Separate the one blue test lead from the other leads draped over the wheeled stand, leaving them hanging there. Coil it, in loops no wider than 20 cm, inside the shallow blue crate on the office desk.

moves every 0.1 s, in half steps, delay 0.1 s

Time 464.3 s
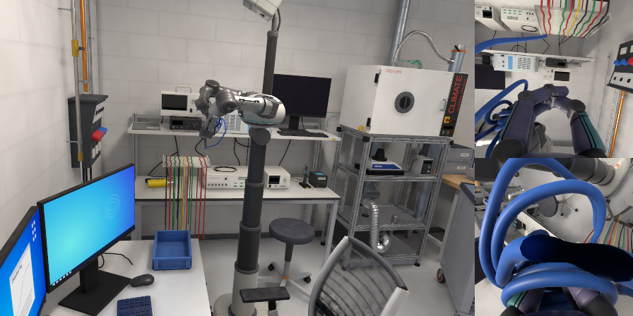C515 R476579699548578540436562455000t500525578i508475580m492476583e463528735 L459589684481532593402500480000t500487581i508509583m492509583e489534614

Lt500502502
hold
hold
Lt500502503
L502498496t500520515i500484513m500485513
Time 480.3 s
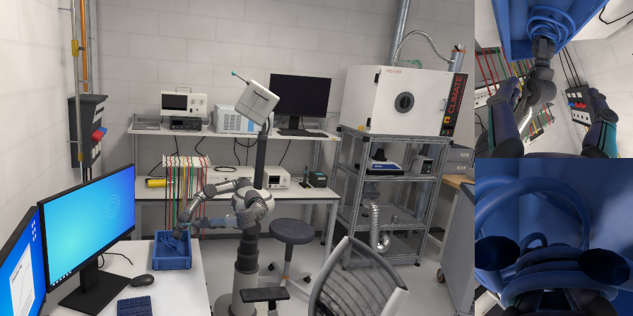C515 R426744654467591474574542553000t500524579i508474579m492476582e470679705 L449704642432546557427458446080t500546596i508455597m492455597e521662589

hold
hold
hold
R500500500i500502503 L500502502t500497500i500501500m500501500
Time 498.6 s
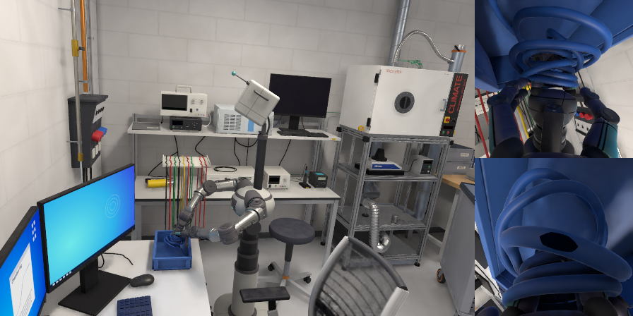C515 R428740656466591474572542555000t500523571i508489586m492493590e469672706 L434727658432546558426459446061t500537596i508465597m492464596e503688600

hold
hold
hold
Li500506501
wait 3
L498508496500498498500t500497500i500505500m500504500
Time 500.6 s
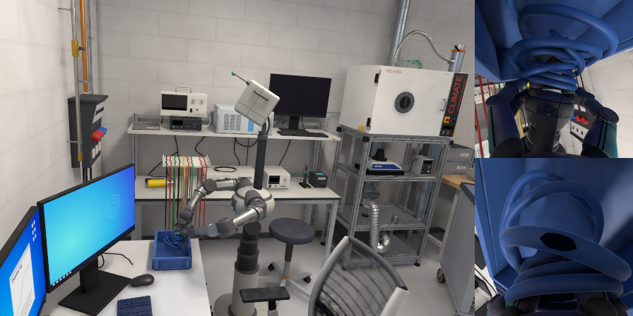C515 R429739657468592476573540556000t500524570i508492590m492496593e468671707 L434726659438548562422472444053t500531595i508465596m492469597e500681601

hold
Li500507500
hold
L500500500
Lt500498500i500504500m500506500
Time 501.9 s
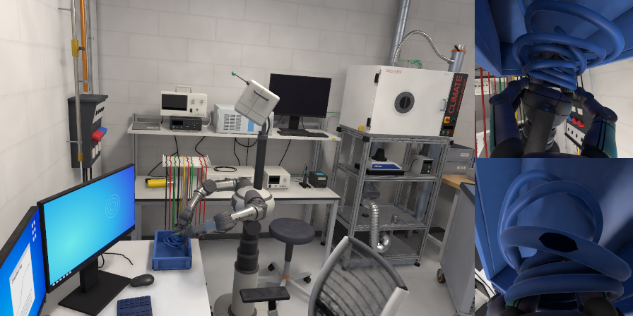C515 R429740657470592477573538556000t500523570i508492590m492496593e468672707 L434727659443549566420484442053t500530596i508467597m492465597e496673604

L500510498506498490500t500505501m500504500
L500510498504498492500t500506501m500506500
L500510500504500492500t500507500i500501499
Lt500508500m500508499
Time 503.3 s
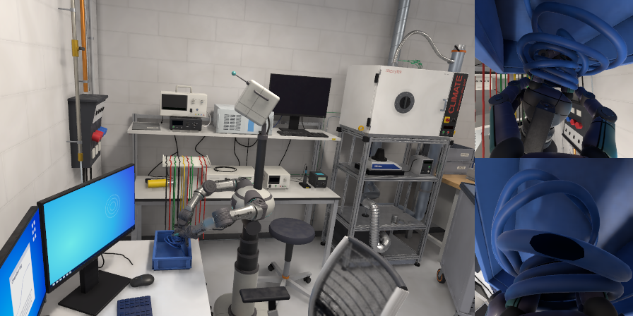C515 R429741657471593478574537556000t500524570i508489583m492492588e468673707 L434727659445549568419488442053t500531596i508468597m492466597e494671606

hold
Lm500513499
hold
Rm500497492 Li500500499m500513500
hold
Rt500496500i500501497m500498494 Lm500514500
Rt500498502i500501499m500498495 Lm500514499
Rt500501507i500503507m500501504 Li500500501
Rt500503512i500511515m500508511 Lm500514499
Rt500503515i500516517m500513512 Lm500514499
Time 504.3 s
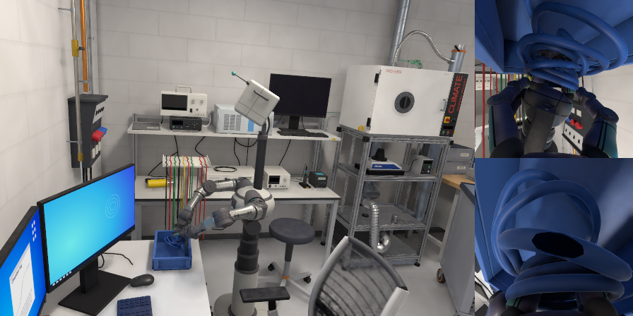C515 R429741657471593477574537556000t500525570i508491587m492495592e468673707 L434727659445549568419489442053t500532596i508468597m492467597e494671606

Rt500500516i500514512m500508508 Lm500514499
Rt500499508i500506505 Lt500496501
Lt500493501
Ri500499500 Lt500492500i500501499
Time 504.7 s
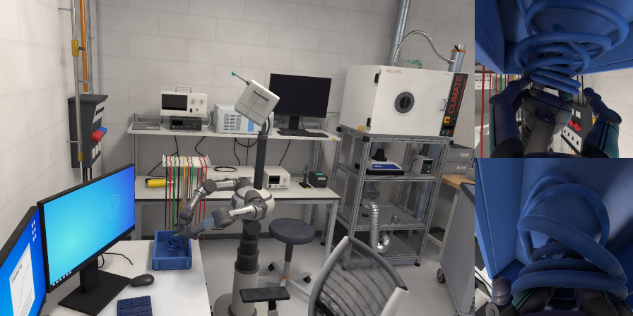C515 R429740657469592476573539556000t500527585i508505602m492512603e468671707 L434728659446549568419491442058t500538596i508467597m492469596e494671607

Ri500499500m500493499
Lt500497500
Rm500492499 Lm500512499
Rm500491499 L500498500496498504500t500497500i500499500
Rm500490498 L502498500492498510500m500511500
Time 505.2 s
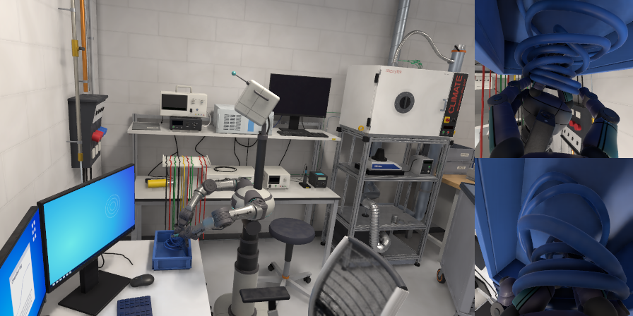C515 R429740657469592476573539556000t500527586i508505602m492513604e468671707 L434728659445549567419489442055t500535596i508468596m492469596e494672606

Rm500489498 L502496500490500514500t500496500
Rm500486497 L502494500488500516500t500496500
Rt500501499 L502494502488500514500m500509500
Ri500500501m500487497 L502496500490500512500t500496500m500508500
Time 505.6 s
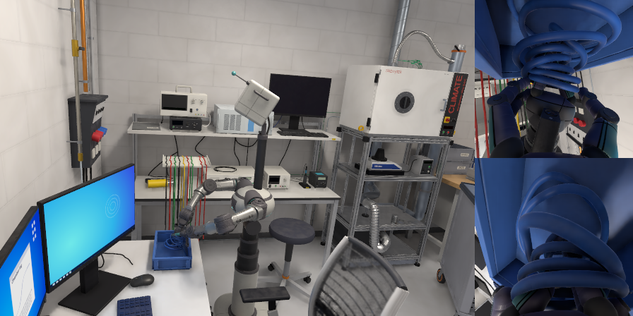C515 R429739657469592476573540556000t500526586i508505602m492512604e468671707 L434727659440549564421478443054t500534596i508468596m492471597e497677603

L500496500494500508500m500507500
Ri500501501m500487497 L500498500498500504500m500506500
Ri500501500m500486497
Ri500502500m500485496 Lt500502500m500505500
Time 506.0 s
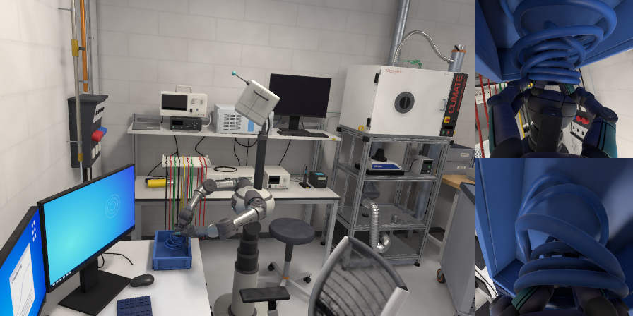C515 R429740657469592476573539556000t500526586i508508603m492511604e468671707 L435727659438548562422472444050t500531596i508468596m492471597e500682601

Rt500502498i500499500
Rt500502498i500501500m500485496 Lm500504500
Ri500499500m500485496
Ri500501500m500484495 Lm500503500
Ri500501500 Lt500498500i500503500
R502496500496502504500m500484495 Lt500494500i500505500m500505499
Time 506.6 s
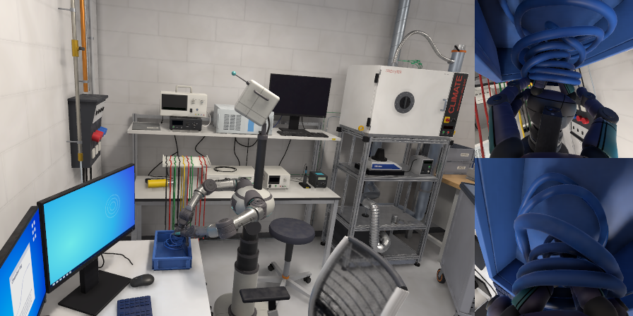C515 R429740657469592476573539556000t500525587i508506603m492509603e468671707 L435727659438548562422472444053t500533596i508468596m492470597e500682601

R502496502494502506500m500484495 Lt500498500i500502500m500500499
R502496502t500503497 L502500500t500494500i500506500m500506500
R502494502 Lt500501500i500502500m500502500
R504490502t500504497i500503500 Lt500497500i500505500m500505500
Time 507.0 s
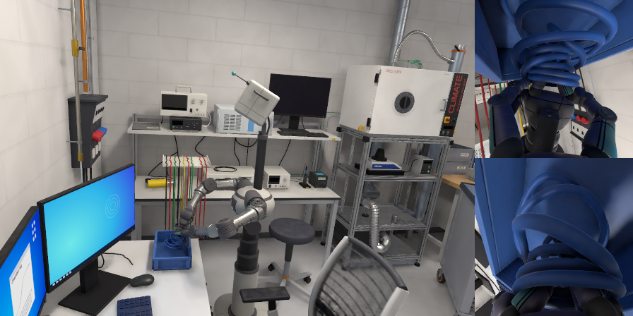C515 R429739657466591474573542554000t500525587i508505603m492507603e468669707 L435727659438548562422472444049t500529596i508469596m492468596e500682600

R506488504i500504500 Lt500490499i500509500m500509500
R506486504t500504496 L500502500t500487498i500512499m500512499
R504484504t500506494m500486495 Lt500489499i500511500m500511500
R504484502t500504496i500505500 Lt500493499i500510500m500509500
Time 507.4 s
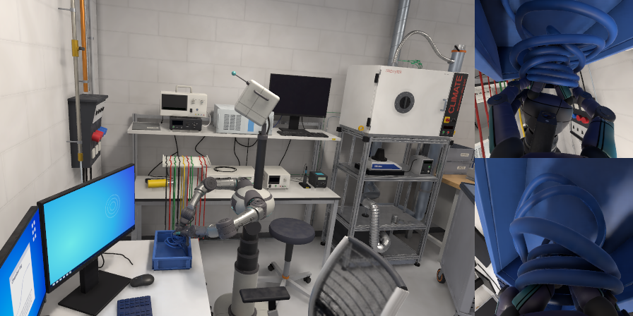C515 R430737657466590474573543554000t500525587i508504602m492506603e469667708 L435726659438548562422472444046t500527596i508468596m492470596e500682600

R506486502t500502499 Lt500495499i500509500m500506500
R504488502i500506500 Lt500497500i500508500m500505500
Ri500506500 Lt500498500i500508501m500504500
Ri500507500m500488496 Lt500499500i500507500m500503500
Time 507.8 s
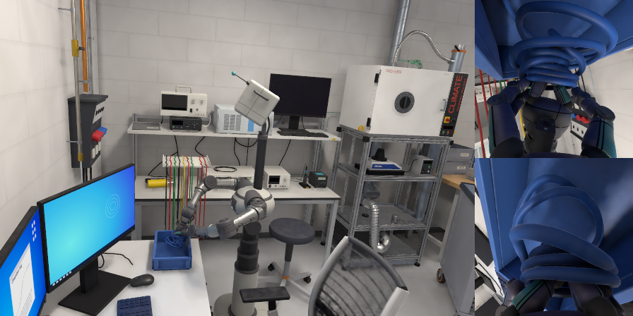C515 R430736658466590474572543554000t500524588i508503602m492504602e469666708 L435726660438547563422472444046t500527596i508468596m492471597e500682600

Ri500507500m500489496
Ri500508500 Lt500497500m500504500
R504490502i500510500m500489496 Lt500493499i500511500m500508500
R504488502i500511500 L500508498500498498500t500488498i500515500m500511499
R504486502
R506486502i500516501 L498508496500500498500t500491499i500514500m500509500
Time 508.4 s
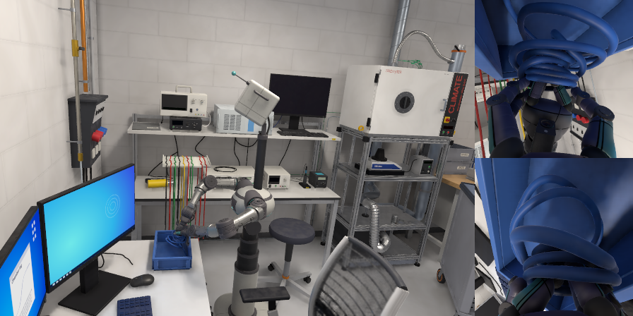C515 R430736658466590474572543554000t500526586i508499600m492505602e469665708 L435726660438547563422473444044t500525596i508467596m492472597e500682600

R506486502i500518503 L498508496500500496500t500494499i500512500m500506500
R504486502i500519504 Lt500497500i500511500m500505500
R504484502i500521505m500488496 Lt500498500i500511500m500504500
Ri500522505m500487496 Lt500499500i500510500
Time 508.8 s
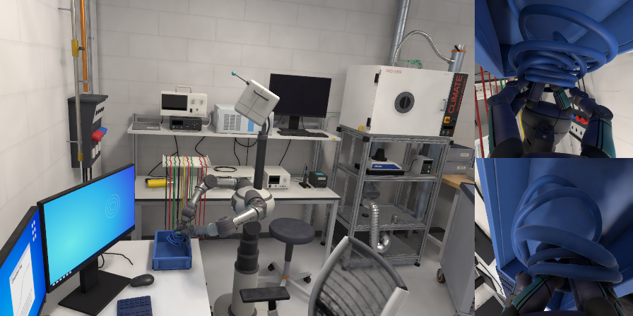C515 R431735658466590474572543554000t500526586i508499598m492507602e469664708 L435726660439548564421475444043t500524596i508466596m492472597e499680601

R504486502i500522505 Lt500500499m500503500
Ri500522504 Lt500501500i500509501
Ri500522504m500486496
Ri500522504 Lm500502500
Rt500492506i500525504m500485496 Lt500501500
Rt500487507
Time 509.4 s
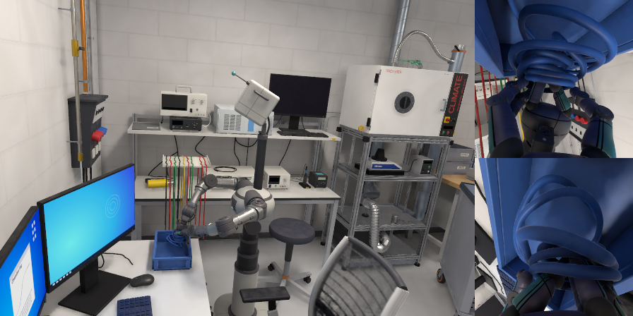C515 R431735658465590474572544554000t500526586i508502601m492509603e469663708 L435726660439548564421476444044t500524596i508466596m492472597e499679601

Rt500485507 Li500508500
Rt500484507
Rt500484505
Rt500487501 Li500508501
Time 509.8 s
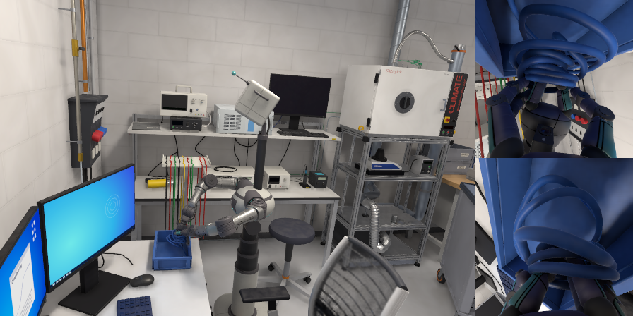C515 R431735658465590474572544554000t500523584i508502601m492509603e469663708 L435726660439548564421475444045t500525596i508467596m492472597e499679601

Rt500495492 Lt500499500m500503500
R504488502t500497490 Lt500495500i500510501m500505500
Rt500497492 Lt500490499i500513500m500509499
Lt500485498i500517499m500513499
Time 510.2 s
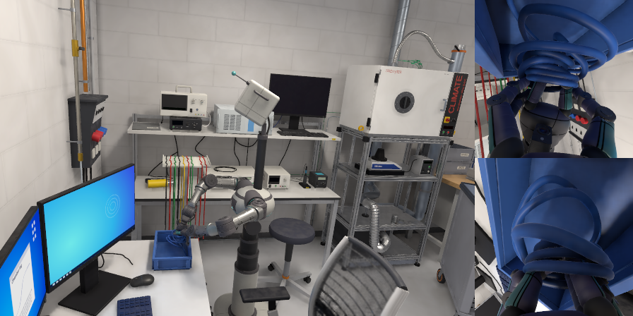C515 R431735658466590474572543554000t500522574i508500601m492506603e469663708 L435726660439548564421475444047t500527596i508468596m492471597e499679601

Lt500484497i500518499m500514499
hold
Lt500487498i500516499m500512499
Lt500488498i500515499m500510499
Lt500492499i500512500m500507499
Lt500499500i500506501m500502500
Lt500504500i500502501m500498500
Lt500504500
Lt500504500m500499500
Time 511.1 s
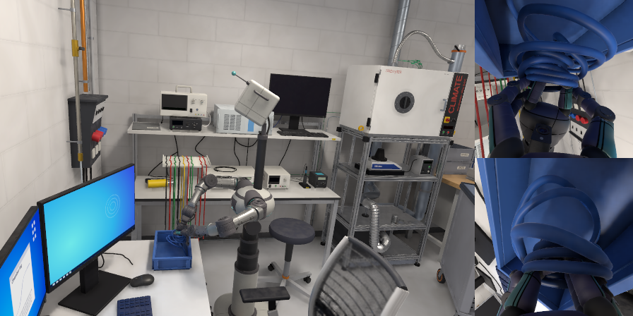C515 R431735658466590474572543554000t500521572i508500601m492506603e469663708 L435726660439548564421475444048t500528596i508468596m492470597e499680601

Lt500505500
Li500504500
R504486502 Lt500506500
R504484502 Li500504501
R504484502 Lt500507500i500505501
R504484502
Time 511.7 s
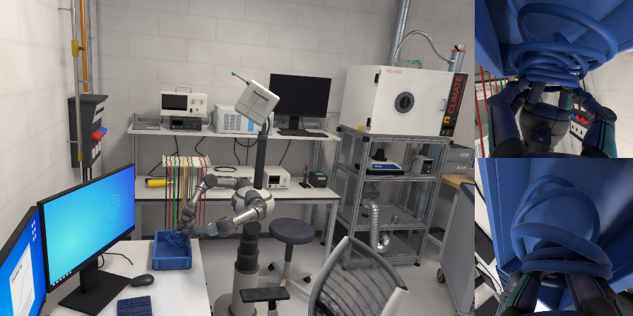C515 R431734658466590474572543554000t500521571i508500601m492506603e469663708 L435726660439547564421475444049t500528595i508467596m492469597e499679601

R504482502 Lt500508500i500506501
Lt500509501i500506502
Li500507502
Lt500510501
Lt500506500i500505501m500502500
Rt500502504i500510503m500501500 Lt500494500i500509500m500508500
Rt500507511i500505502 Lt500485497i500515499m500514499
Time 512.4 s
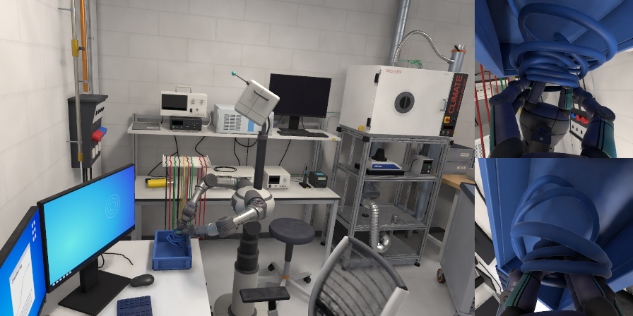C515 R431734658466590474572543554000t500521572i508500601m492506603e469663709 L435725660439547564421475444048t500528596i508468597m492470597e499679601

Rt500510508i500506502 Lt500481496i500519498m500517498
Rt500507505i500505501 Lt500480494i500522497m500519497
Ri500505501m500496499 Lt500481494i500524497m500518496
Rt500501501i500503500m500495499 Lt500482494m500518496
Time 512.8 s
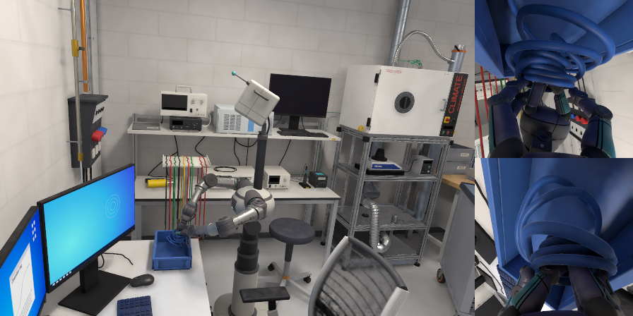C515 R431734658466590474572543554000t500527584i508508603m492514604e469662709 L435726660440548564421475444040t500522595i508466596m492474596e499680601

Ri500502500m500493499 Li500525496m500518496
Ri500501500m500492498
Rm500490498
Rt500492506i500503501m500487497 Lt500487496i500523497m500516497
Rt500487507 Lt500491498i500519498m500512498
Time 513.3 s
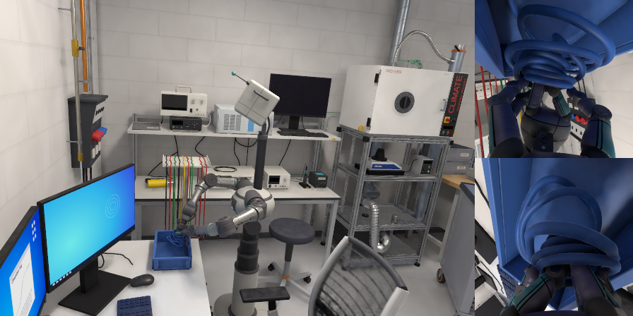C515 R431733658466590474572543554000t500526586i508507602m492513603e469662709 L435726660440548564421475444039t500520595i508467596m492475596e499680601

Rt500485507 Lt500495499i500516499m500509499
Rt500484507 Lt500497500i500514500m500507500
Rt500484505 Lt500498500i500513500m500506500
Rt500486502 Lt500498500i500511500m500506500
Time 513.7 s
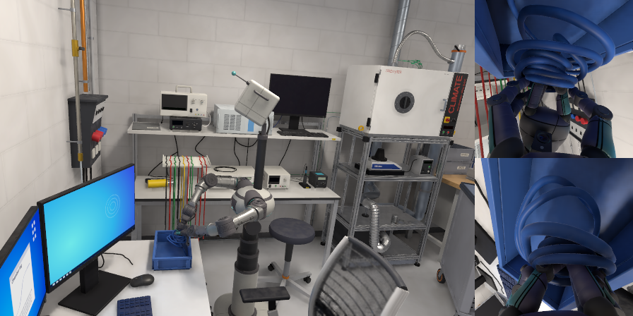C515 R431734658466590474572543554000t500523584i508504602m492509603e469662709 L435726660439548564421475443042t500523596i508468596m492473596e499680601

Rt500495492 Lt500498500i500509500m500505500
Rt500497489 Lt500498500
Rt500498490 Lm500505500
Lt500497500i500506501
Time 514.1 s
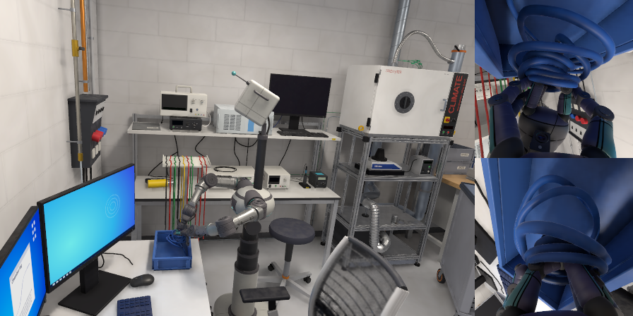C515 R431734658466590474572543554000t500521573i508500601m492505602e469662709 L435726660439548564421475443045t500527596i508470596m492473597e499680601

hold
Lt500497500m500504500
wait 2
R504492502
R506494504
R508494506
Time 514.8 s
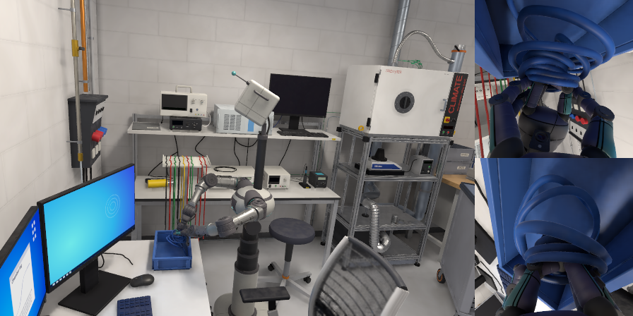C515 R432734659466590474572543554000t500521571i508500601m492505602e469662709 L435726660439548564421475444045t500527596i508469596m492472597e499680601

R510492508
R510490508
R510488506
R510486506
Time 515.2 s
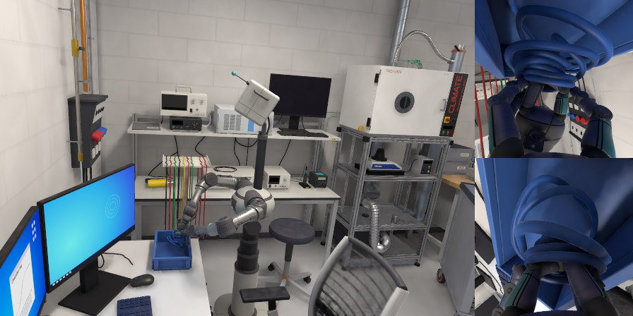C515 R433734660466590474572543554000t500520571i508500601m492505602e469661709 L435726660440548564421475444046t500524596i508466596m492468597e499680601

R510484506 Lt500501500
R508484506
R508484504 Li500511501
hold
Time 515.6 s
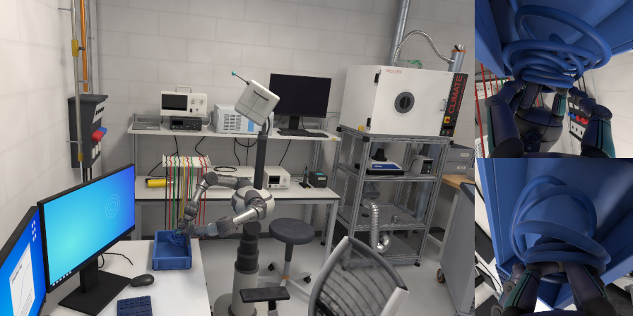C515 R433733660466590474572543554000t500520571i508500601m492505602e469660709 L436726660440548564421476444047t500523596i508464596m492466596e499680601

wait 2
Ri500512501
hold
Ri500511500
Ri500508499
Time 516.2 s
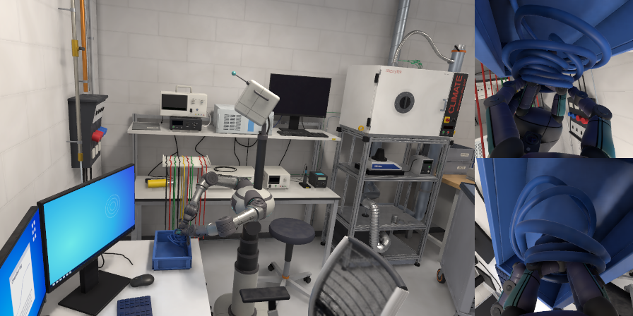C515 R434733660466590474572543554000t500520570i508497598m492505602e469659709 L436726660440548564421476444047t500522596i508463596m492465596e499679601

Ri500506499
Ri500505498
Ri500504497
Ri500503497
Ri500503496
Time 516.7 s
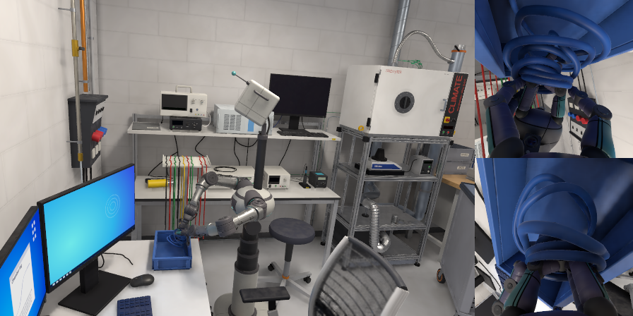C515 R434733660466590474572543554000t500520570i508494594m492505602e469659709 L436726660440548564421475444047t500522596i508463596m492465596e499679601

Ri500502496
Ri500502496
hold
Ri500509503
Ri500520505
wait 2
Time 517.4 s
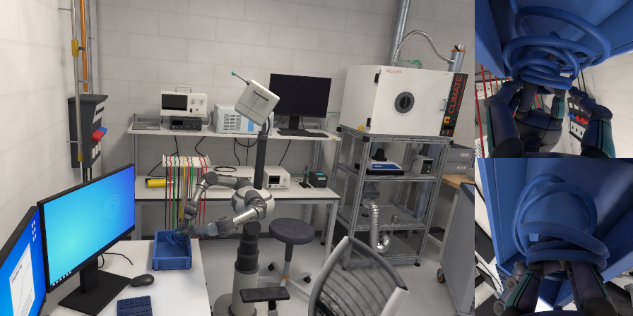C515 R434733660466590474572543554000t500521569i508496594m492506602e469659709 L436726660440548564421476444048t500523596i508462596m492464596e499680601

hold
Ri500516502
hold
hold
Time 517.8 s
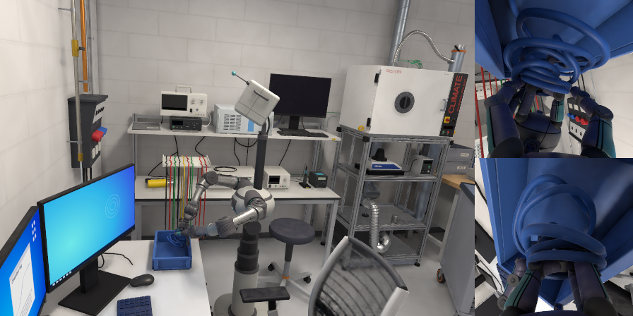C515 R434732660466590474572543554000t500521569i508498594m492506602e470659709 L435726660440548564421476444050t500525596i508463596m492464596e499680601

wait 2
L496502498t500501500i500511501m500511501
L498502498t500507500i500506501m500505501
L498500498t500513500i500500501m500499501
L498500498t500513500i500498501m500496501
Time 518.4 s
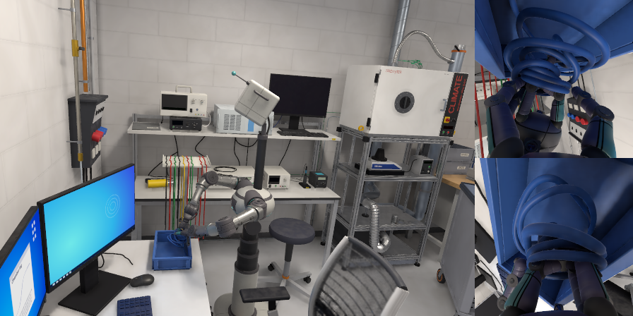C515 R434732660466590474572543554000t500521569i508499594m492506602e470658709 L436726660440548564421476443054t500528596i508462596m492464596e499680601

hold
L500502500m500499500
R502494500
hold
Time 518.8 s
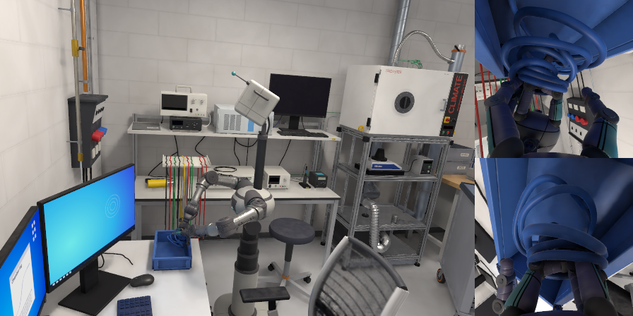C515 R434732660466590474572543554000t500522569i508499594m492507602e470658709 L436726660439548563421475443068t500539596i508460596m492460597e500680600

hold
Rt500494507i500506503m500503499 Li500501501m500501500
Rt500484519m500509499
Rt500474525i500506502m500508499 Li500502501
Rt500473523m500504498
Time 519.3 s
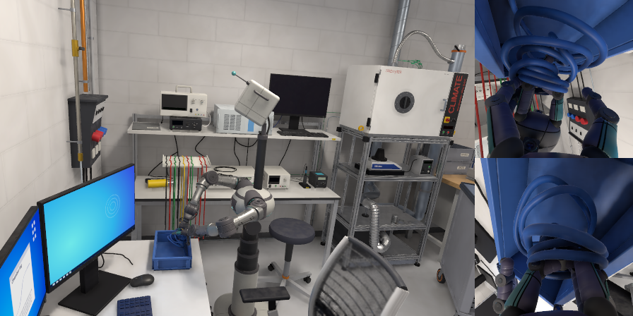C515 R434732660466590474572543554000t500521573i508500596m492506600e470658709 L436726660439548563421475443068t500540596i508460597m492460597e500680600

Rt500473521m500503497
Rm500504497
Rt500475518 Lm500502501
Rt500475518
Rt500474518m500507500
hold
Lm500503500
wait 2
Li500499500
hold
